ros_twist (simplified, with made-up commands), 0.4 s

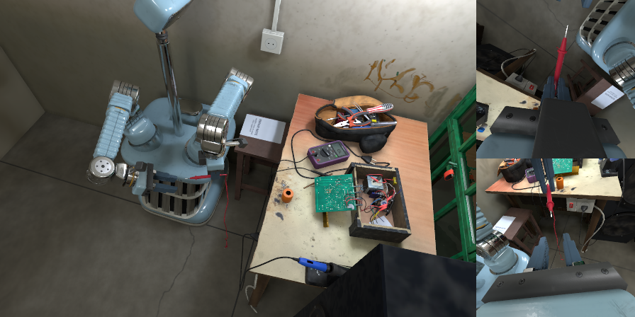R 427 215 849, -36 78 -50, 91 42 0, 31. L 368 342 886, 0 0 -100, -91 -42 0, 8. Camera 864 540 1729, -56 -14 -82, -29 96 4

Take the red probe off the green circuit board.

right_twist: {linear: {x: -0.015, y: 0.033, z: 0.078}, angular: {x: -0.02, y: 0.00, z: 0.00}}
right_gripper: {position: 0.031}
left_twist: {linear: {x: 0.000, y: 0.000, z: 0.000}, angular: {x: 0.00, y: 0.00, z: 0.00}}
left_gripper: {position: 0.000}
